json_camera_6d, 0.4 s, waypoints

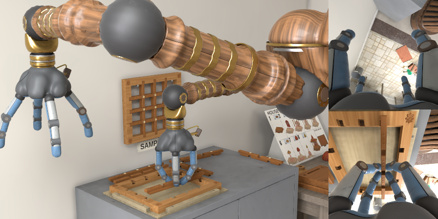R 41 236 1554, 3 98 20, -5 20 -98, 19, tips 0 -19 179, 20 1 178, 1 19 178, -19 -1 178. L -298 68 1169, -2 97 26, 90 -9 43, 195, tips 0 110 179, 110 0 179, 0 -110 179, -110 0 179. Base. Camera 600, -2 -98 -20
{"right": {"position": [0.041, 0.236, 1.554], "rotation": [0.998, -0.016, -0.054, -0.049, 0.201, -0.978], "gripper": 0.019, "thumb": [0.000, -0.019, 0.179], "index": [0.020, 0.001, 0.178], "middle": [0.001, 0.019, 0.178], "ring": [-0.019, -0.001, 0.178]}, "left": {"position": [-0.298, 0.068, 1.169], "rotation": [-0.437, -0.240, 0.867, 0.899, -0.094, 0.428], "gripper": 0.195, "thumb": [0.000, 0.110, 0.179], "index": [0.110, 0.000, 0.179], "middle": [0.000, -0.110, 0.179], "ring": [-0.110, 0.000, 0.179]}, "base": [0.000, 0.000, 0.000]}

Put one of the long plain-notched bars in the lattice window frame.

{"right": {"position": [0.041, 0.239, 1.555], "rotation": [0.999, -0.013, -0.052, -0.049, 0.201, -0.978], "gripper": 0.004, "thumb": [0.000, -0.015, 0.175], "index": [0.014, -0.004, 0.175], "middle": [-0.003, 0.014, 0.175], "ring": [-0.013, 0.003, 0.175]}, "left": {"position": [-0.298, 0.068, 1.169], "rotation": [-0.437, -0.241, 0.867, 0.899, -0.094, 0.427], "gripper": 0.195, "thumb": [0.000, 0.110, 0.179], "index": [0.110, 0.000, 0.179], "middle": [0.000, -0.110, 0.179], "ring": [-0.110, 0.000, 0.179]}, "base": [0.000, 0.000, 0.001]}
